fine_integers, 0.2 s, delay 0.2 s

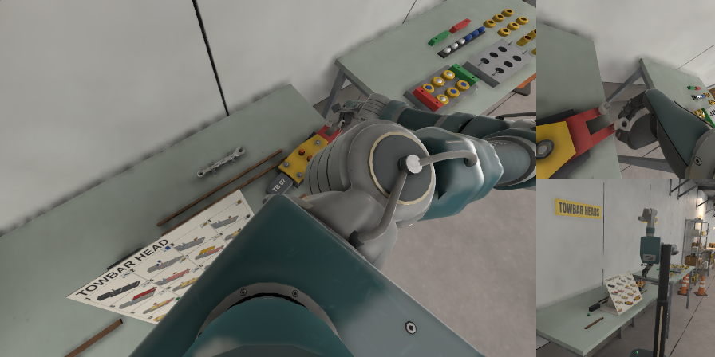R 178 -613 85, 1 1 -100, 57 -82 0, 17, tips 15 28 124, 23 60 126, 7 60 125, -10 43 56, -22 41 51. Base. Head -49 69. Camera 85 -49 726, 24 -27 -93, -76 -65 0
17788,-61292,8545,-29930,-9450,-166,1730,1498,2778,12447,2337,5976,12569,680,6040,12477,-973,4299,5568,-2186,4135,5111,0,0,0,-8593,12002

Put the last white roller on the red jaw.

17739,-61212,8313,-29929,-9446,-167,207,1827,4993,11743,2162,4540,12011,595,5246,12086,-983,4323,5548,-2153,4136,5113,-2,4,0,-8583,12002
